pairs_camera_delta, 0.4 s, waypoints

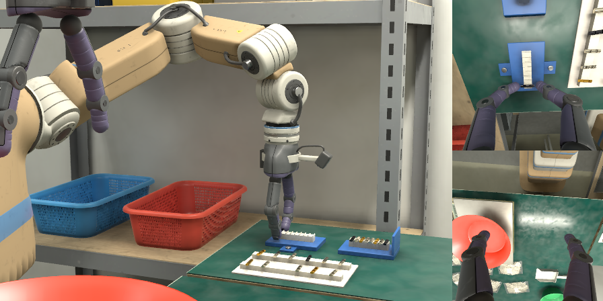R -149 -20 617, 0 99 16, 36 -15 92, 126, tips 0 -74 146, 0 74 147. L 94 132 1210, 1 99 16, -39 15 -91, 27, tips 0 22 146, 0 -21 146. Base. Camera 355, -1 -99 -16

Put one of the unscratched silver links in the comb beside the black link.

R: position x=+0 y=+0 z=+0 rotation rx=+0.0 ry=+0.0 rz=-0.1 index index_x=+0 index_y=+0 index_z=+0 | L: position x=-1 y=-11 z=-8 grip=+5 thumb thumb_x=+0 thumb_y=+2 thumb_z=+0 index index_x=+0 index_y=-3 index_z=+0
